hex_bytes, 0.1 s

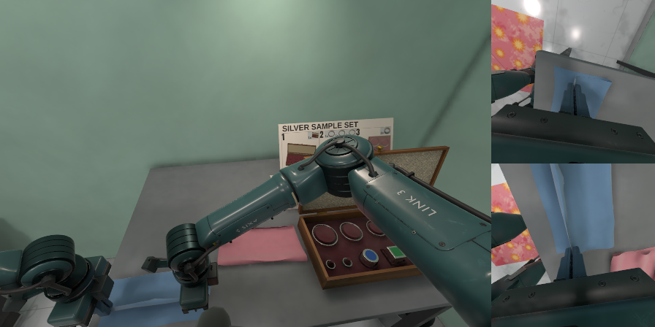R -103 529 188, -1 100 1, -15 -1 99, 2. L -313 527 162, 0 100 -1, -14 1 99, 2. Base. Head -8 37. Camera 568, 0 60 80, 100 0 0

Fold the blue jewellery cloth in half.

7F97D885F81780B7FFDA07F87E185E800800800DAB800800800800800
